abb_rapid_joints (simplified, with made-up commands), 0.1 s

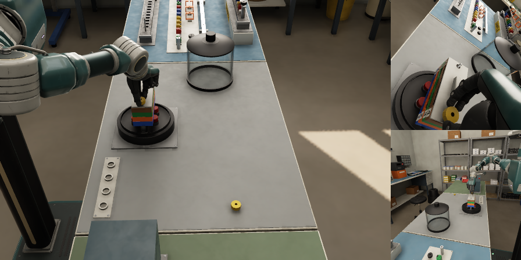R joints 119 60 -128 126 -66 38 148, 395 -92 160, 0 0 -100, 14 99 0, 20, tips 15 28 125, 24 62 125, 7 63 125, -10 43 56, -22 42 51. Torso joints 737. Base. Camera 536 -1034 832, 1 76 -65, 100 -2 0
MoveAbsJ [119.0,59.6,-128.3,126.4,-66.2,38.2,147.6], v10, fine, tool0;
g_MoveTo 19.8;
Set_thumb [15.5,27.6,124.7];
Set_index [24.1,61.5,125.2];
Set_middle [6.6,63.3,125.4];
Set_ring [-9.7,42.7,56.0];
Set_little [-22.1,42.0,50.7];
Set_torso [736.9];
Set_base [0.0,0.0,0.0];

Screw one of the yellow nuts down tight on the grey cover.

MoveAbsJ [113.1,58.1,-120.4,120.7,-55.0,48.8,126.4], v400, fine, tool0;
g_MoveTo 24.3;
Set_thumb [15.4,25.1,124.6];
Set_index [24.0,65.6,125.2];
Set_middle [6.6,67.4,125.5];
Set_ring [-9.9,42.5,56.2];
Set_little [-21.7,42.1,50.6];
